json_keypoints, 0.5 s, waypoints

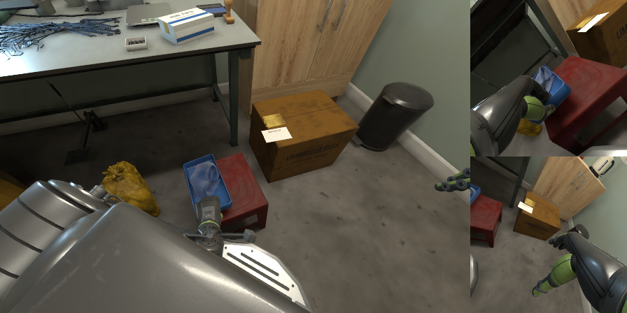R 342 -251 687, 0 1 -100, 91 41 0, 96, tips 15 -12 123, 21 106 124, 4 106 125, -13 107 122, -28 104 102. L 256 197 369, 23 15 -96, -78 -57 -27, 0, tips 16 -41 124, 20 -54 125, 4 -51 125, -12 -49 122, -27 -50 108. Camera 84 34 982, 53 28 -80, 46 -89 0
{"right": {"points": [342.5, -251.7, 806.6, 289.4, -275.0, 686.6, 395.1, -227.2, 686.6], "thumb": [14.9, -12.0, 123.1], "index": [21.1, 105.6, 124.2], "middle": [3.9, 106.3, 125.3], "ring": [-12.5, 106.7, 121.6], "little": [-28.2, 104.4, 102.2]}, "left": {"points": [229.0, 179.7, 484.1, 248.4, 191.7, 365.9, 263.9, 203.1, 371.3], "thumb": [15.6, -41.0, 124.3], "index": [20.3, -54.3, 125.1], "middle": [4.3, -51.1, 125.2], "ring": [-12.2, -49.2, 121.7], "little": [-26.8, -49.9, 108.4]}}

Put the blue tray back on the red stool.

{"right": {"points": [343.0, -251.6, 806.4, 289.6, -274.8, 686.5, 395.3, -227.1, 686.3]}, "left": {"points": [238.5, 191.2, 443.2, 243.4, 193.1, 322.9, 259.2, 205.2, 325.4], "thumb": [14.0, -72.1, 108.2], "index": [19.1, -31.8, 113.4], "middle": [4.6, -38.4, 117.9], "ring": [-11.8, -46.2, 119.4], "little": [-26.4, -49.8, 108.3]}}
